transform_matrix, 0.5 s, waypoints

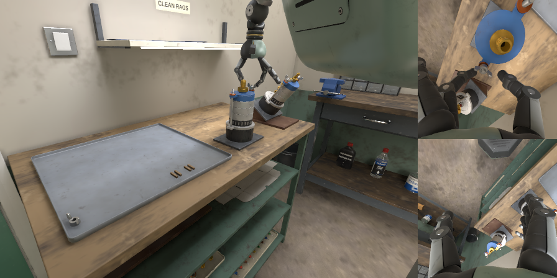R 449 -184 362, 0 0 -100, 0 100 0, 126, tips 0 -75 145, 23 74 147, 0 74 147, -23 74 147. L 665 46 224, -1 0 -100, 31 95 0, 38, tips 0 29 145, 23 -102 129, 0 -27 147, -23 -100 131. Base. Camera -153 219 343, 92 -2 -40, -2 -100 2
right matrix: -1.000 0.000 -0.001 0.449 0.000 1.000 0.002 -0.184 0.001 0.002 -1.000 0.362; gripper: 0.126; thumb: 0.000 -0.075 0.145; index: 0.023 0.074 0.147; middle: 0.000 0.074 0.147; ring: -0.023 0.074 0.147
left matrix: -0.952 0.307 -0.005 0.665 0.307 0.952 0.005 0.046 0.006 0.003 -1.000 0.224; gripper: 0.038; thumb: 0.000 0.029 0.145; index: 0.023 -0.102 0.129; middle: 0.000 -0.027 0.147; ring: -0.023 -0.100 0.131
base: 0.000 0.000 0.000

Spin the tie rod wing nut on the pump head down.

right matrix: -1.000 0.000 -0.001 0.449 0.000 1.000 0.001 -0.185 0.001 0.001 -1.000 0.362
left matrix: -0.951 0.308 -0.006 0.650 0.308 0.951 0.006 0.062 0.008 0.004 -1.000 0.224; index: 0.023 -0.102 0.130; middle: 0.000 -0.027 0.146; ring: -0.023 -0.103 0.128
